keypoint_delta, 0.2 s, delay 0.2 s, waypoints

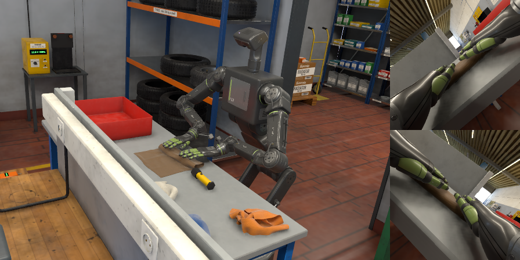R -26 847 1822, -35 84 -42, -54 -55 -64, 30, tips 57 103 75, 27 144 97, 4 153 102, -17 145 98, -39 121 88. L 61 847 1726, -50 84 -19, 78 54 31, 30, tips 55 -104 75, 26 -143 97, 4 -153 102, -18 -145 98, -40 -123 85. Base. Camera 1670, 3 36 93, 100 -8 0

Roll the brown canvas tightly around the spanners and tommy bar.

R498507497499499501503505506t498501500i501500501m500500500r500500499l499502498 L497507499507503501500500498t501500499i500500500m500500500r500500499 B500500500
